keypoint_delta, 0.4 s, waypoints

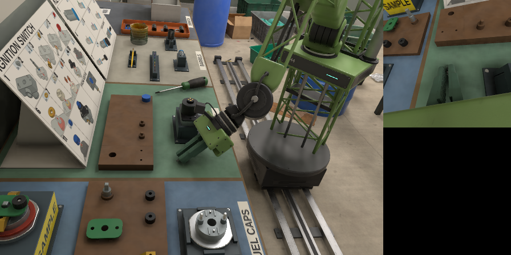R 24 552 604, -73 63 -27, -34 0 94, 8. Base. Camera 559, 6 59 80, 99 -11 0

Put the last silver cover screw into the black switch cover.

R500493499497500508503500495 B500500500
